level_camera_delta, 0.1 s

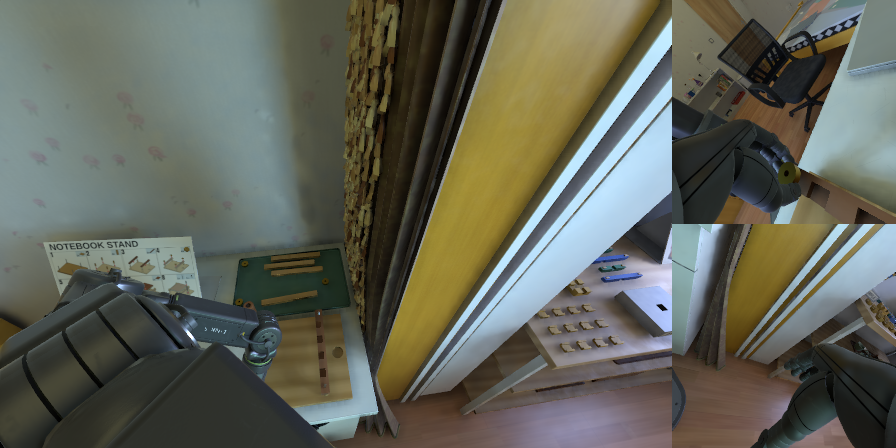R 311 862 -93, -3 100 -9, 31 10 94, 81, tips 13 -10 103, 18 89 104, 3 90 105, -11 90 102, -24 88 86. L -210 755 168, 0 100 0, 41 0 91, 17, tips 11 -24 104, 19 -53 105, 4 -53 104, -9 -36 47, -18 -35 43. Base. Head 35 45. Camera 1595, 0 70 71, 100 0 0

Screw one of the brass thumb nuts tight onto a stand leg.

L499500500500496500485t501492498i499504499m500502498r500501500l500500500 B500500500 E499500
